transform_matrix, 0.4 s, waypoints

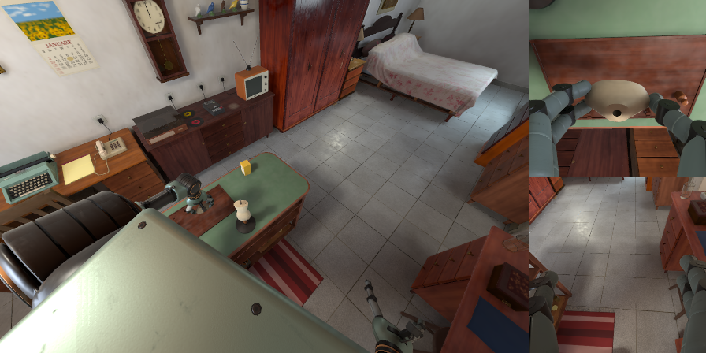R 328 -298 279, 85 -18 -50, -23 -97 -3, 126, tips 0 -75 146, 12 74 147, -12 74 147. L 322 503 161, 5 13 -99, -92 40 1, 59, tips 0 40 145, 12 -36 147, -12 -36 146. Base. Head 30 52. Camera 115 14 941, 53 32 -78, 50 -87 -1
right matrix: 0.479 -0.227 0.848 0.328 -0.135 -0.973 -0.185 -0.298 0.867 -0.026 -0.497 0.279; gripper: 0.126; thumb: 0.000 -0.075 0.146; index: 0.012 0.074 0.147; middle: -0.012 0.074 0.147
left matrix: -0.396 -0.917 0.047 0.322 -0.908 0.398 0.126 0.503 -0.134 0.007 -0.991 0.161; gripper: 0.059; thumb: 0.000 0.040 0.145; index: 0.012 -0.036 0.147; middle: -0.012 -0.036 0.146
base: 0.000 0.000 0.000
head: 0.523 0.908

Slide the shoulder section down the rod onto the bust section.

right matrix: 0.479 -0.227 0.848 0.328 -0.135 -0.973 -0.184 -0.298 0.867 -0.026 -0.497 0.279
left matrix: -0.641 -0.762 0.093 0.390 -0.755 0.648 0.099 0.412 -0.136 -0.006 -0.991 0.259; gripper: 0.045; thumb: 0.000 0.023 0.142; index: 0.012 -0.021 0.144; middle: -0.012 -0.022 0.144
base: 0.000 0.000 0.001
